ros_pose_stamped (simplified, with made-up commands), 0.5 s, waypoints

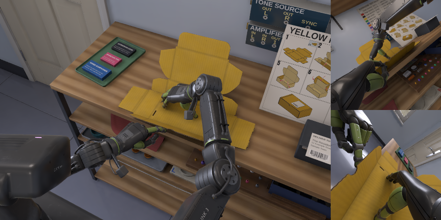R 624 16 795, 18 3 -98, 0 100 3, 96, tips 12 -13 122, 20 106 124, 4 106 125, -13 107 122, -28 104 102. L 468 42 784, 49 -25 -83, -80 24 -55, 0, tips 32 -78 94, 29 -104 123, 5 -40 64, -10 -38 59, -22 -37 54. Base. Camera -51 -345 1704, 55 34 -76, 47 -88 -6
right_pose: {position: {x: 0.6244, y: 0.0157, z: 0.7946}, orientation: {x: 0.000, y: 0.996, z: 0.016, w: 0.093}}
right_gripper: {position: 0.0960}
right_thumb: {thumb_x: 0.0121, thumb_y: -0.0134, thumb_z: 0.1223}
right_index: {index_x: 0.0203, index_y: 0.1062, index_z: 0.1239}
right_middle: {middle_x: 0.0038, middle_y: 0.1064, middle_z: 0.1254}
right_ring: {ring_x: -0.0125, ring_y: 0.1070, ring_z: 0.1215}
right_little: {little_x: -0.0281, little_y: 0.1044, little_z: 0.1022}
left_pose: {position: {x: 0.4675, y: 0.0422, z: 0.7838}, orientation: {x: -0.562, y: 0.776, z: -0.256, w: 0.133}}
left_gripper: {position: 0.0000}
left_thumb: {thumb_x: 0.0323, thumb_y: -0.0783, thumb_z: 0.0944}
left_index: {index_x: 0.0292, index_y: -0.1038, index_z: 0.1234}
left_middle: {middle_x: 0.0052, middle_y: -0.0403, middle_z: 0.0637}
left_ring: {ring_x: -0.0099, ring_y: -0.0377, ring_z: 0.0587}
left_little: {little_x: -0.0221, little_y: -0.0373, little_z: 0.0544}
base: {forward: 0.0000, left: 0.0000, turn_left: 0.000}

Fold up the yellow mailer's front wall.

right_pose: {position: {x: 0.6237, y: 0.0141, z: 0.7852}, orientation: {x: 0.000, y: 0.996, z: 0.018, w: 0.088}}
right_thumb: {thumb_x: 0.0183, thumb_y: -0.0099, thumb_z: 0.1242}
right_index: {index_x: 0.0214, index_y: 0.1052, index_z: 0.1239}
right_middle: {middle_x: 0.0044, middle_y: 0.1065, middle_z: 0.1257}
right_ring: {ring_x: -0.0126, ring_y: 0.1067, ring_z: 0.1216}
right_little: {little_x: -0.0282, little_y: 0.1043, little_z: 0.1022}
left_pose: {position: {x: 0.5233, y: 0.0518, z: 0.7983}, orientation: {x: -0.558, y: 0.809, z: -0.162, w: 0.095}}
left_thumb: {thumb_x: 0.0332, thumb_y: -0.0779, thumb_z: 0.0951}
left_index: {index_x: 0.0278, index_y: -0.1145, index_z: 0.1195}
left_middle: {middle_x: 0.0051, middle_y: -0.0402, middle_z: 0.0643}
left_ring: {ring_x: -0.0100, ring_y: -0.0381, ring_z: 0.0588}
left_little: {little_x: -0.0217, little_y: -0.0375, little_z: 0.0553}
base: {forward: 0.0002, left: 0.0000, turn_left: 0.000}
